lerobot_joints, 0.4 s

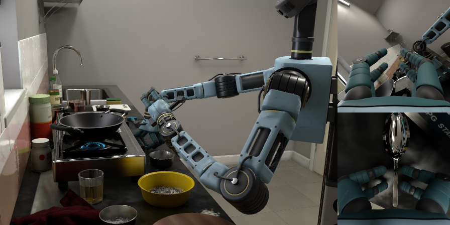R joints 74 10 -81 38 -97 75 -136, 626 -107 -4, 5 15 -99, 95 -30 0, 24, tips 19 -20 109, 19 20 109, -19 20 109, -19 -19 109. L joints 10 40 -26 119 -14 10 103, 518 80 263, 63 -69 35, -36 -66 -66, 25, tips 18 21 131, 19 -21 131, -19 -21 131, -19 21 131. Torso joints 690. Camera 10 1209 493, 36 -91 -22, -93 -37 2
{"right_j1.pos": 74.3, "right_j2.pos": 10.4, "right_j3.pos": -81.5, "right_j4.pos": 38.4, "right_j5.pos": -97.3, "right_j6.pos": 74.7, "right_j7.pos": -135.8, "right_grip.pos": 21, "right_thumb_x.pos": 18.5, "right_thumb_y.pos": -20.0, "right_thumb_z.pos": 109.0, "right_index_x.pos": 18.6, "right_index_y.pos": 20.0, "right_index_z.pos": 109.2, "right_middle_x.pos": -18.6, "right_middle_y.pos": 19.8, "right_middle_z.pos": 108.7, "right_ring_x.pos": -18.6, "right_ring_y.pos": -19.4, "right_ring_z.pos": 108.8, "left_j1.pos": 9.6, "left_j2.pos": 40.4, "left_j3.pos": -25.6, "left_j4.pos": 119.3, "left_j5.pos": -13.9, "left_j6.pos": 10.4, "left_j7.pos": 103.5, "left_grip.pos": 23, "left_thumb_x.pos": 18.4, "left_thumb_y.pos": 20.6, "left_thumb_z.pos": 131.3, "left_index_x.pos": 18.6, "left_index_y.pos": -21.0, "left_index_z.pos": 131.3, "left_middle_x.pos": -18.6, "left_middle_y.pos": -21.0, "left_middle_z.pos": 131.2, "left_ring_x.pos": -18.6, "left_ring_y.pos": 21.0, "left_ring_z.pos": 131.1, "t1.pos": 689.7}

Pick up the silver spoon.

{"right_j1.pos": 74.3, "right_j2.pos": 10.6, "right_j3.pos": -81.4, "right_j4.pos": 38.7, "right_j5.pos": -97.2, "right_j6.pos": 74.7, "right_j7.pos": -135.7, "right_grip.pos": 13, "right_thumb_x.pos": 18.5, "right_thumb_y.pos": -15.0, "right_thumb_z.pos": 109.0, "right_index_x.pos": 18.6, "right_index_y.pos": 15.0, "right_index_z.pos": 109.2, "right_middle_x.pos": -18.6, "right_middle_y.pos": 14.3, "right_middle_z.pos": 109.2, "right_ring_x.pos": -18.6, "right_ring_y.pos": -14.6, "right_ring_z.pos": 109.1, "left_j1.pos": 9.5, "left_j2.pos": 40.4, "left_j3.pos": -25.6, "left_j4.pos": 119.4, "left_j5.pos": -13.9, "left_j6.pos": 10.4, "left_j7.pos": 103.5, "left_grip.pos": 22, "left_thumb_x.pos": 18.4, "left_thumb_y.pos": 20.8, "left_thumb_z.pos": 131.3, "left_index_x.pos": 18.6, "left_index_y.pos": -20.7, "left_index_z.pos": 131.5, "left_middle_x.pos": -18.6, "left_middle_y.pos": -21.0, "left_middle_z.pos": 131.3, "left_ring_x.pos": -18.6, "left_ring_y.pos": 20.9, "left_ring_z.pos": 131.2, "t1.pos": 689.7}
